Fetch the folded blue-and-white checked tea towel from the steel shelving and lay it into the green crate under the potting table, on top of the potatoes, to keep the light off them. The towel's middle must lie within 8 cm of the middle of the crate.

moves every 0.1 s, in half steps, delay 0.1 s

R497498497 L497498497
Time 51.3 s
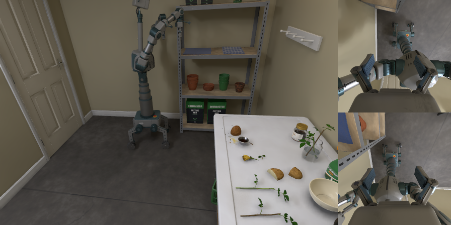C530 R520577769500600500496500400096e461562733 L477591832501600500496500400096e451572899

R495490496e500494506 L497490497e540514499
R494474498e495480509 L494474498501500498500e559512499
R494460498501500498500e494464511 L496462499e532484498
R494454498e497462514 L494454498e507464498
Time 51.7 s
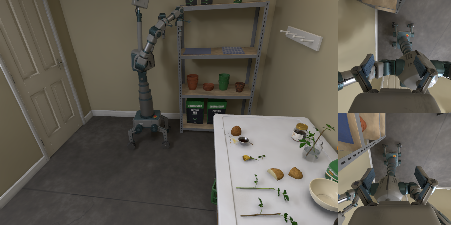C530 R520573769500600500496500400096e460560733 L477587832501600500496500400096e457573899

R494456498e502464513 L494456498e501462498
R499468496e503470510 L499468497e503468499
R503488497e506486506 L503486497e504484499
Re507500505 L503496497
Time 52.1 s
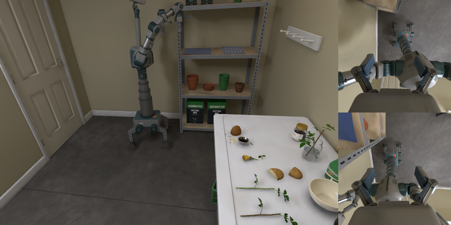C530 R520565769501600501496501400096e459551735 L476579832501600500496500400096e458565899

hold
R497496497500500500500 L497496497500500500500
hold
hold
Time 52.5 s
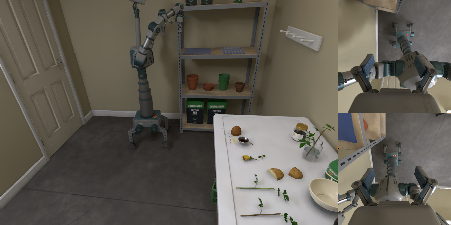C530 R520566769500600500496500400096e459551736 L477579832501600500496500400096e458565899

B502496501
B505487503
B508477505
L500496483502500501500 B511468506
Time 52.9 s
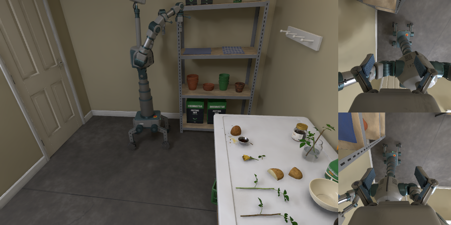C530 R521565769500600500496500400096e460551733 L478580831501600499497499400096e458564896

B514460508
B518453510
B520448511
B521443512
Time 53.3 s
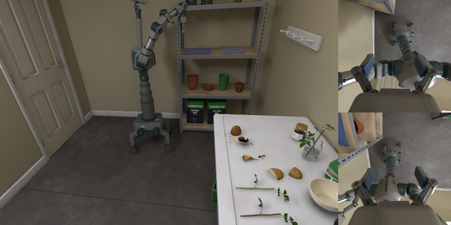C530 R528565750501600500499500400096e467551715 L483579811501600500499500400096e462563878

B523440512
B524439513
B524438513
B523439512
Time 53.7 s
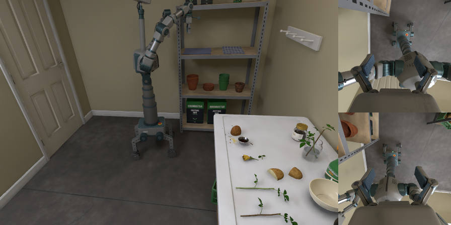C530 R539565727500600501503501400096e479551692 L492579787501600500503500400096e468564855

B522442512
B520446511
B518451510
B515458509
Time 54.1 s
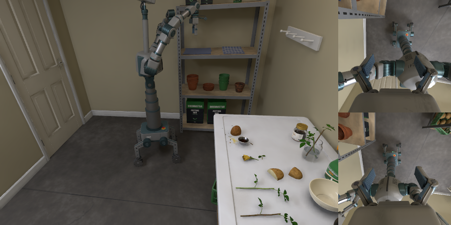C530 R550566706500600501506501400096e492551670 L501579764501600500507500400096e474565832

B512467507
L495498511 B509476505
B506485503
B503493501
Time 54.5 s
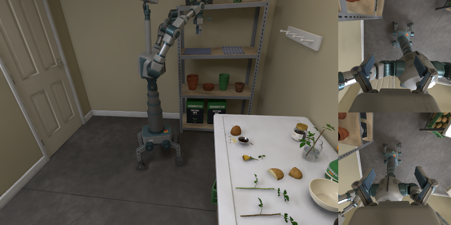C530 R556566695500600501508501400096e499551657 L506579751501600501509501400096e478565818

B505494501
B512487502
B521477503
B529468503
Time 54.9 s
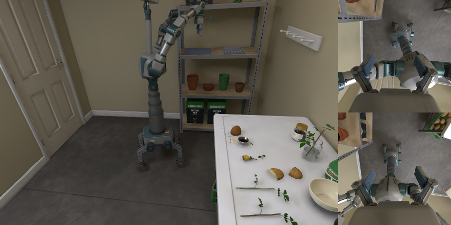C530 R559565696501600500509499400096e503551653 L508579752501600499509499400096e481565815

B536461504
B540457505
B542456505
B543457505
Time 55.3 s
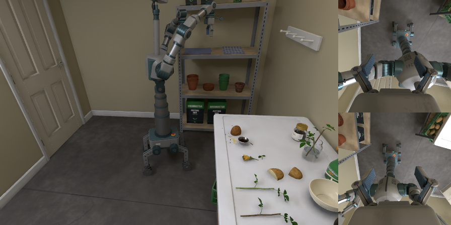C530 R579566677500600501510501401096e520551637 L527579733501600500511500401096e497564798

R492496511 B541459505
B538463505
B532469504
B525475502
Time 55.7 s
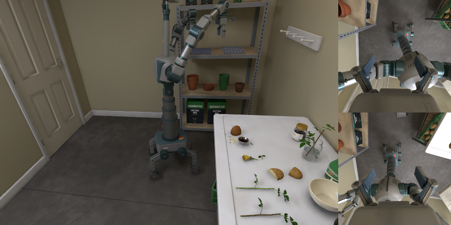C530 R596566664500600501511501401096e541551623 L544579719501600500512500401096e514565784

B516482501
B508491501
B508498502
B517502504
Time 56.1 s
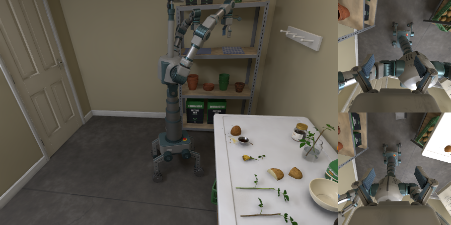C530 R605565658500600501512501401096e550551617 L552579712501600501513501401096e522565777

B531504507
B543504509
B552504511
B557505513
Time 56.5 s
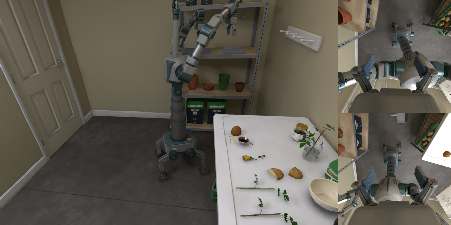C530 R616565665501600500514500401096e563551621 L562579718501600500515500401096e532565781

B557505513
B551505511
B542505509
B530504506
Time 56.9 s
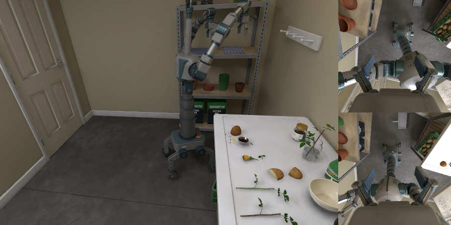C530 R644566676500600500518500402096e588551628 L588580727500600500519500402096e552565787

B516502503
B508502502
B511505503
B522511504
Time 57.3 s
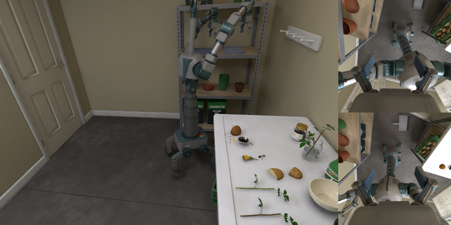C530 R649565679500600500519500402096e597551632 L593579730501600500520500402096e559565790

B534517506
B543521508
B551525510
B554526510
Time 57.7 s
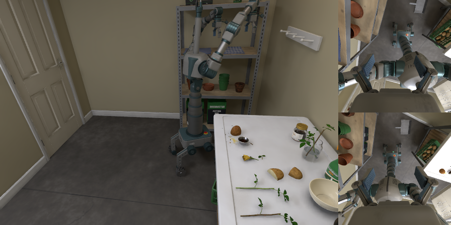C530 R665566691500600501521501402096e611551643 L607579741501600501522500402096e569565800

B555526510
B554525510
B549523509
B542519508
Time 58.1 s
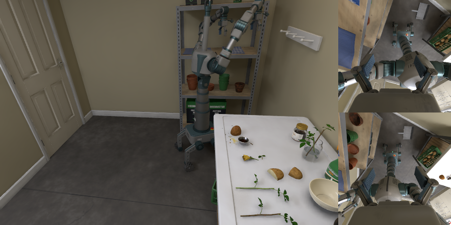C530 R684565713500600500524500403096e633551661 L625579761501600500525500403096e586565817

B532515506
B521510504
hold
hold
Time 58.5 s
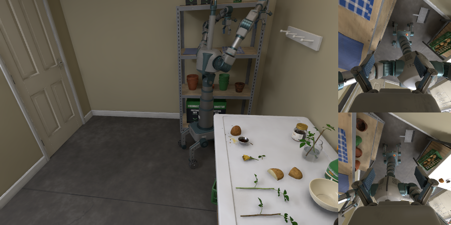C530 R696566724500600500526500403096e646551672 L636580771500600500526499404096e597564827

hold
hold
hold
hold
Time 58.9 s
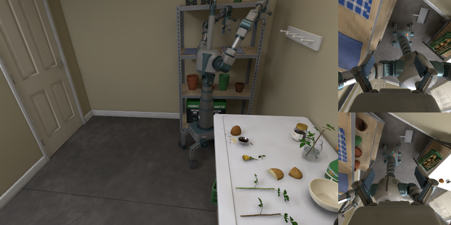C530 R694565721500600501526501403096e646551671 L635579768501600500526500403096e597564827

hold
hold
hold
hold
